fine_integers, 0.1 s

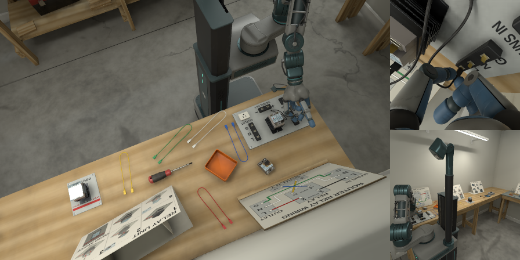R 56 -442 912, -10 -69 -72, 99 -14 0, 1, tips 0 -10 157, -24 0 98, 0 10 155, -126 0 136. Base. Camera -473 -756 1996, 8 38 -92, 93 -37 -7
5632,-44226,91187,19111,16600,-7714,110,0,-1004,15672,-2353,0,9849,0,1005,15495,-12618,0,13577,0,0,0

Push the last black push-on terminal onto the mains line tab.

5644,-44201,91181,19114,16601,-7707,0,0,-81,15084,-2358,0,9883,0,157,15056,-12599,0,13594,-1,0,0
